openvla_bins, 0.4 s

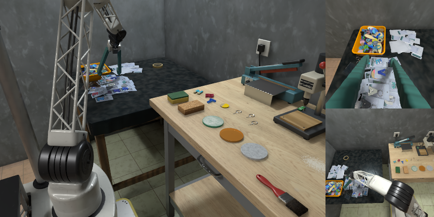R -401 -277 1789, -29 47 83, 91 -12 39, 115. Camera 1421, -2 -88 -47

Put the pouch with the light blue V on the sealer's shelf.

140 121 124 107 169 143 138
